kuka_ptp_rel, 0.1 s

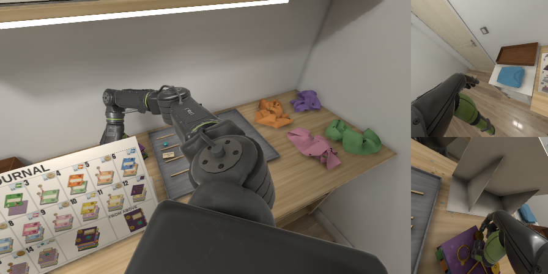R joints 66 54 -75 43 117 -91 -115, 474 -439 65, 0 -1 -100, -17 99 -1, 10, tips 18 29 106, 18 64 108, 6 44 64, -10 41 57, -21 40 52. L joints 126 44 -82 87 89 -98 44, 497 222 524, 0 0 -100, -100 0 0, 96, tips 15 12 123, 21 -106 124, 4 -106 125, -13 -107 122, -28 -104 102. Torso joints 451. Base. Head -75 45. Camera 44 -79 623, 18 -69 -70, -97 -26 0

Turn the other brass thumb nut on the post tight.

R: PTP_REL {A1 -0.04, A2 -0.33, A3 0.01, A4 -0.65, A5 -0.06, A6 -0.09, A7 -0.34}
R: GRIP(0.0)
R: SET_middle({middle_x 0.0, middle_y 1.0, middle_z -1.5})
L: PTP_REL {A1 -0.04, A2 -0.07, A3 -0.02, A4 -0.11, A5 -0.03, A6 0.03, A7 -0.05}
